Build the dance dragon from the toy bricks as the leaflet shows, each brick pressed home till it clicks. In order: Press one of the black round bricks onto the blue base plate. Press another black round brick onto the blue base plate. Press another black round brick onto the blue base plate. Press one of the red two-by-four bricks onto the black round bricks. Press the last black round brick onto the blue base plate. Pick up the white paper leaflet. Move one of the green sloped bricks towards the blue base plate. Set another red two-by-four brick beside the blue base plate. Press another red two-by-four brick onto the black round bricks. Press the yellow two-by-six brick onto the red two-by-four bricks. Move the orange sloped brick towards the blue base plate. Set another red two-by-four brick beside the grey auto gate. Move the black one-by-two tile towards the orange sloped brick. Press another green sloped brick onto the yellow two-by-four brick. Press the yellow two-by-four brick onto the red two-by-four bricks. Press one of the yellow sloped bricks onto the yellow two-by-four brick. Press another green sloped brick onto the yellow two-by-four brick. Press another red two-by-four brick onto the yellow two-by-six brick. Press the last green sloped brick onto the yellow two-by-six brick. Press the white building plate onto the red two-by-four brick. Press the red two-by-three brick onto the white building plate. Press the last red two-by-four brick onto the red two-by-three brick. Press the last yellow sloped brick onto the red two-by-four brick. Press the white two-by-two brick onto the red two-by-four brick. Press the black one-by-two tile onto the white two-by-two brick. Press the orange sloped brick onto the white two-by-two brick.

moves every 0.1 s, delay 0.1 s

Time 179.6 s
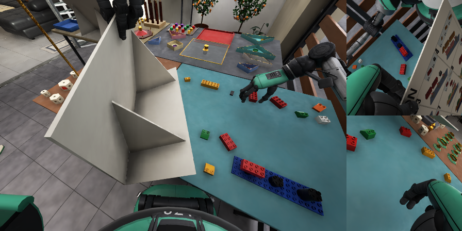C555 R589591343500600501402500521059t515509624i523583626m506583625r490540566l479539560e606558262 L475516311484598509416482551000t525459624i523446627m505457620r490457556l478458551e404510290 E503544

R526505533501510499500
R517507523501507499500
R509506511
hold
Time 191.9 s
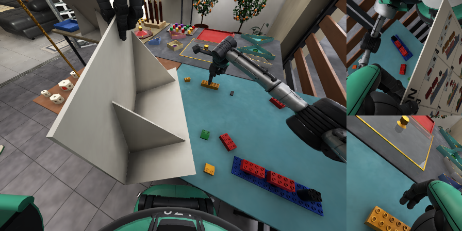C555 R549592380499600502543499590060t516509624i524583626m506584625r490541566l478539559e584553284 L475516311484598509416482551000t525459624i523446627m505457620r490457556l478458551e404510290 E503544

Re508480503
Re507480503
Re505481503 L500499499
R501499500
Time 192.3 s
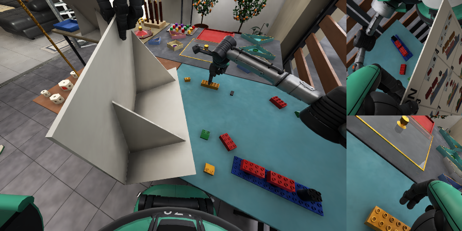C555 R549593380499600502543499590060t516509624i524583626m506584625r490541566l478539559e586545285 L475516312484598509416482551000t525459624i523446627m505457620r490457556l478458551e404510290 E503544

hold
hold
hold
R500507499500500499500t499506500i500495499m501495500
R500514498
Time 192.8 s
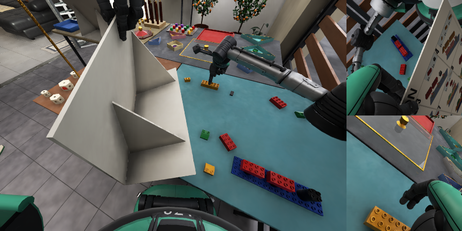C555 R549593380499600502543499590059t515509624i524583626m506584625r490541566l478539559e587544285 L475516312484598509416482551000t525459624i523446627m505457620r490457556l478458551e404510290 E503544

R500519498t500505500i500495500m500495500
R501518499t500504500i500495500m500495500
R501515499t500504500m500495500
R501509500t500504500i500495500m500495500
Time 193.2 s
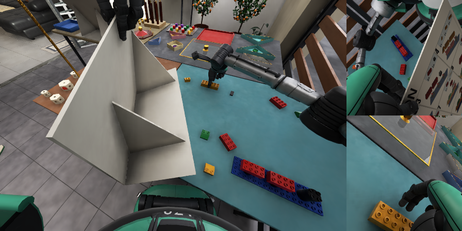C555 R550600380500600501543499590046t515516624i524576625m506577625r490541566l478539559e586548284 L475516312484598509416482551000t525459624i523446627m505457620r490457556l478458551e404510290 E503544

R500505499t500504500i500496500m500495500
Rt500504500i500496500m500495500
Rt500504500i500496500m500495500
R500499500t500504500i500496500m500495500
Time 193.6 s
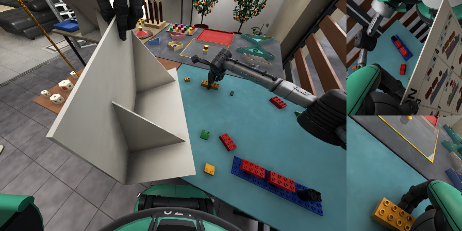C555 R550602380500600502543499590035t515521624i524571625m506570625r490541566l478539559e586548284 L475516312484598509416482551000t525459624i523446627m505457620r490457556l478458551e404510290 E503544

R500498500t500504500i500496500m500495500
R500494500t500504500i500496500m500495500
R500485499t500499500i500496500m500501500e504491501
R501477497500498500500t500506499i500499500m500497499
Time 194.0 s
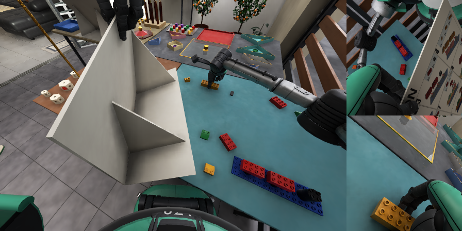C555 R550601380500600502543499590029t515522625i524567625m506566626r490541566l478539559e586547284 L475516312484598509416482551000t525459624i523446627m505457620r490457556l478458551e404510290 E503544

R504478488500491500500t501518496i499495498m499492497r500500497l501501498
R507485478500484500500t503529491i498490496m499487495
R510492472500481500500t503530490i498486496m499485494r500500497l501501497
R510495471499480500500i498485496r500500497
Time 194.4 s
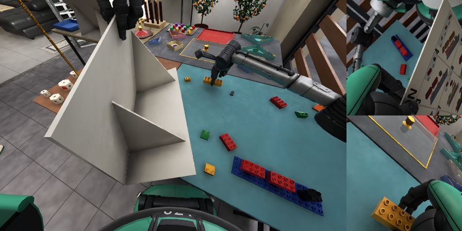C555 R552593372500600502525498597026t515525624i523567625m506566625r490541564l479540557e597544278 L475516311484598509416482551000t525459624i523446627m505457620r490457556l478458551e404510290 E503544

R509496470499479500500m500484494r500500497l500500498
R509495470499478500500m500485494r500500497l500500498
R510495469499477501500r500500497l500500498
R511496468499477501500
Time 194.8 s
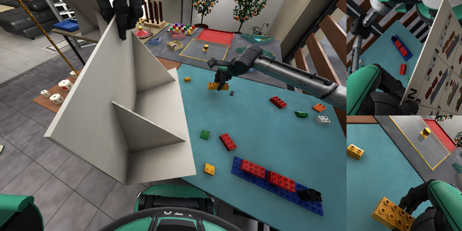C555 R555591361501600502499498600026t515525624i523566625m507566625r490541560l479540555e609542267 L475516311484598509416482551000t525459624i523446627m505457620r490457556l478458551e404510290 E503544

R511496467500477500500t502529490r500501497l500501498e524489469
R511496467500476500500e522488468
R511496467499476501500e519489469
R511496467499476501500r500501498l500501498
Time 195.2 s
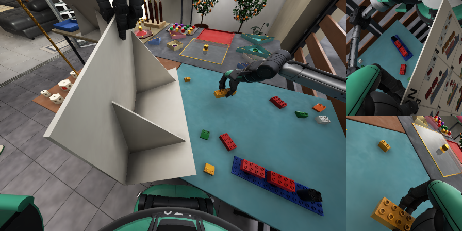C555 R560590348501600502466498594026t515525624i523566625m507566625r490541557l478541552e618538254 L475516311484598509416482551000t525459624i523446627m505457620r490457556l478458551e404510290 E503544

R511496467499477500500
R511496467499477500500
R511497467499476501500
R511497467499476501500
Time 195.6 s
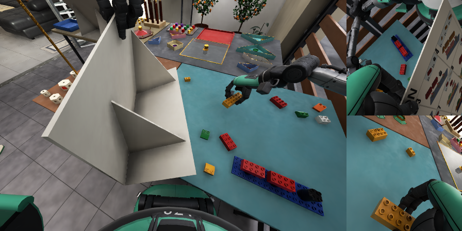C555 R564588334501600502437499578026t515525624i523566625m507566625r490542556l478542551e623534242 L475516311484598509416482551000t525459624i523446627m505457620r490457556l478458551e404510290 E503544

R511496467499476500500
R511496465499475500500
R512495464499474500500
R513495462499473501500
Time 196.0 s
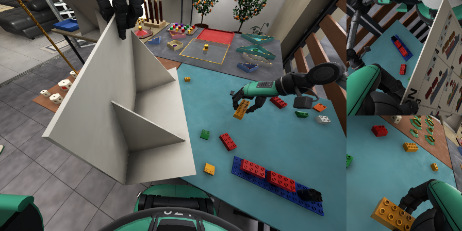C555 R568587320501600502415500552026t515525624i523566625m507566625r490542556l478542551e625531233 L475516311484598509416482551000t525459624i523446627m505457620r490457556l478458551e404510290 E503544

R513496460499471501500
R514496458499470500500
R515495457499469500500
R515495456499468500500
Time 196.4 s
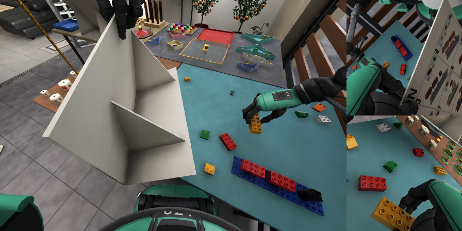C555 R574585303501600502401501514026t515525624i523566625m507566625r490542556l478542551e625527224 L475516311484598509416482551000t525459624i523446627m505457620r490457556l478458551e404510290 E503544

R515495455499468500500
R515495455499467500500
R515495454498467500500
R515496454498467500500
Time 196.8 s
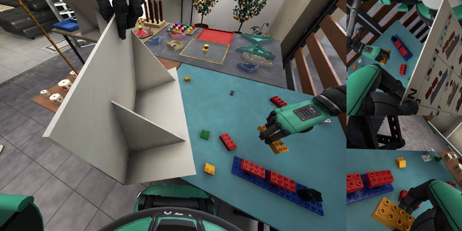C555 R579584285501600503405502468026t515525624i523566625m507566625r490542556l478542551e625523216 L475516311484598509416482551000t525459624i523446627m505457620r490457556l478458551e404510290 E503544

R515496454499467500500e497494482
R516496455499467500500
R515498456499469499500
R514500459498471499500
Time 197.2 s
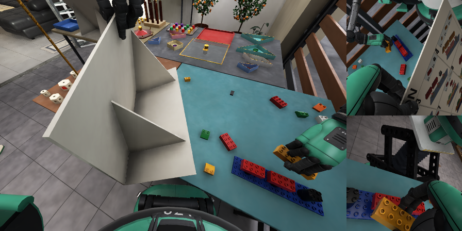C555 R585582266500600503430502429026t515525624i523566625m507566625r490542556l478542551e623519207 L475516311484598509416482551000t525459624i523446627m505457620r490457556l478458551e404510290 E503544

R511503467498476499500
R508505477499483500500
R504504488499491500500
hold
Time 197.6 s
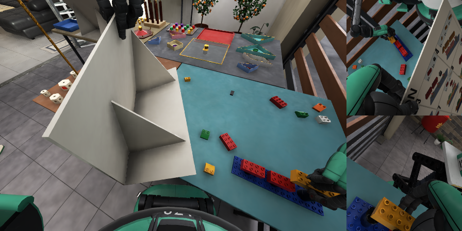C555 R589584254501600502454502411026t515525624i523566625m507566625r490542556l478542551e622516202 L475516311484598509416482551000t525459624i523446627m505457620r490457556l478458551e404510290 E503544

hold
hold
R500504500500499500500
R500512500500498500500
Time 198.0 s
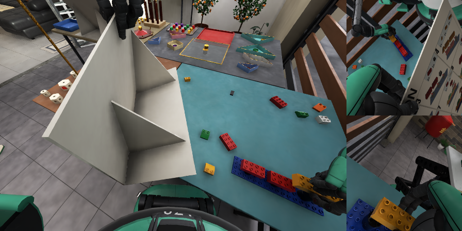C555 R589584254501600502455502411026t515525624i523566625m507566625r490542556l478542551e622516202 L475516311484598509416482551000t525459624i523446627m505457620r490457556l478458551e404510290 E503544

R500517500500498500500
R500516500
R500512500
R499509500
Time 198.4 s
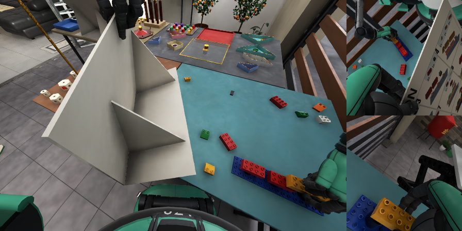C555 R589590254501600501457502410026t515525624i523566625m507566625r490542556l478542551e623517205 L475516311484598509416482551000t525459624i523446627m505457620r490457556l478458551e404510290 E503544

R500507499
R500508499
hold
hold
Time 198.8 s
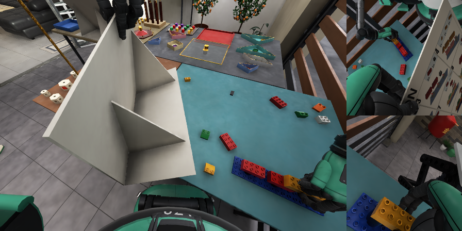C555 R590592254501600502457502410026t515525624i523565625m507565625r490542556l478542551e623517205 L475516311484598509416482551000t525459624i523446627m505457620r490457556l478458551e405510290 E503544

hold
R501507499
hold
hold
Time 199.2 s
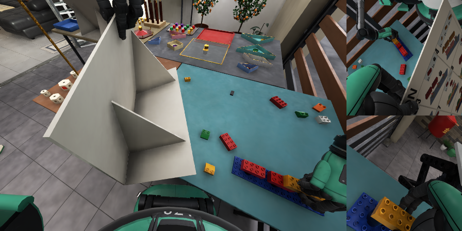C555 R590592254501600502457502410026t515525624i523565625m507565625r490542556l478542551e623517205 L475516311484598509416482551000t525459624i523446627m505457620r490457556l478458551e405510290 E503544

R501507499
hold
R501507498
hold
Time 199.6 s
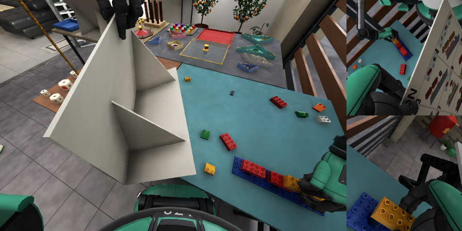C555 R590592254501600502457502410026t515524624i523565625m507565624r490542556l478542551e623517205 L475516311484598509416482551000t525459624i523446627m505457620r490457556l478458551e405510290 E503544

hold
R501508499
hold
hold
R501505499t502524493i499491497m499490496r500501500
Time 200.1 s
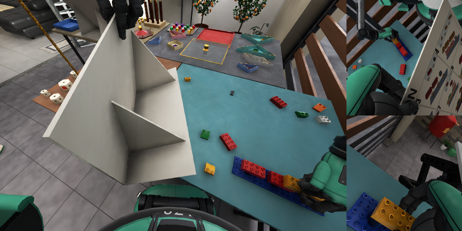C555 R590592254501600502457502410026t515524624i523565625m507564624r490542556l478542551e623517205 L475516311484598509416482551000t525459624i523446627m505457620r490457556l478458551e405510290 E503544

R500503500t501508498i500497499m500496499
R500503500t500499500i500501500m500501500r500499500
R500500500t500499500i500501500r500499500
R500488500t500499500i500502500m500502500
R502474502500501500500t500498500i500502500m500502500
